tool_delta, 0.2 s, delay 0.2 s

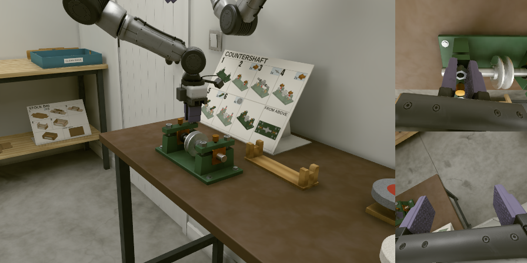R -109 -17 1451, -74 64 -22, -27 1 96, 94. L -10 330 1033, 0 100 0, 43 0 -90, 16. Base. Camera 437, 1 34 94, 100 -2 0

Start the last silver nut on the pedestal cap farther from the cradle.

R500500500 L500500500500500499515
